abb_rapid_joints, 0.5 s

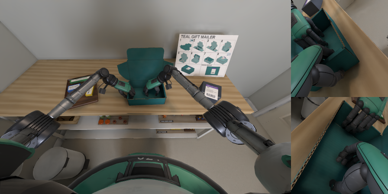R joints 50 11 -46 56 69 -74 -68, 528 -21 18, 0 -5 -100, -3 100 -5, 44, tips 15 17 124, 22 75 125, 4 76 125, -13 77 121, -28 79 109. L joints 39 34 -41 77 81 -74 -69, 488 146 27, 0 -1 -100, -4 100 -1, 10, tips 16 -48 122, 21 -73 125, 4 -73 124, -12 -72 121, -28 -72 109. Torso joints 314. Base. Head 2 50. Camera 99 3 561, 60 3 -80, 4 -100 0
T_ROB_R: MoveAbsJ [49.9,11.0,-45.6,56.4,69.1,-73.9,-67.8], vmax, fine, tool0;
T_ROB_R: g_MoveTo 43.9;
T_ROB_R: Set_thumb [15.3,16.9,123.9];
T_ROB_R: Set_index [21.6,75.3,125.0];
T_ROB_R: Set_middle [4.3,76.4,124.9];
T_ROB_R: Set_ring [-12.6,77.1,121.3];
T_ROB_R: Set_little [-27.8,79.1,109.5];
T_ROB_L: MoveAbsJ [38.9,34.0,-40.7,77.4,81.3,-74.0,-68.6], vmax, fine, tool0;
T_ROB_L: g_MoveTo 9.6;
T_ROB_L: Set_thumb [16.0,-48.4,121.9];
T_ROB_L: Set_index [21.1,-73.2,124.9];
T_ROB_L: Set_middle [4.0,-72.8,124.3];
T_ROB_L: Set_ring [-12.2,-71.9,120.9];
T_ROB_L: Set_little [-27.7,-71.9,109.3];
Set_torso [313.8];
Set_base [0.0,0.0,0.0];
Set_head [2.5,50.0];

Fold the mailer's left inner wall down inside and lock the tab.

T_ROB_R: MoveAbsJ [50.0,10.5,-46.2,54.8,68.3,-73.2,-68.1], vmax, fine, tool0;
T_ROB_R: g_MoveTo 48.7;
T_ROB_R: Set_index [19.6,81.3,126.0];
T_ROB_R: Set_middle [4.1,79.4,126.0];
T_ROB_R: Set_ring [-12.6,77.5,121.1];
T_ROB_R: Set_little [-27.8,79.3,109.5];
T_ROB_L: MoveAbsJ [45.8,36.5,-39.3,83.5,81.4,-82.8,-59.5], vmax, fine, tool0;
T_ROB_L: g_MoveTo 51.7;
T_ROB_L: Set_thumb [14.8,-17.8,124.0];
T_ROB_L: Set_index [21.2,-84.0,126.1];
T_ROB_L: Set_middle [3.9,-83.2,125.6];
T_ROB_L: Set_ring [-12.2,-82.8,122.0];
T_ROB_L: Set_little [-27.7,-80.6,108.5];
Set_base [-0.2,-0.1,0.0];
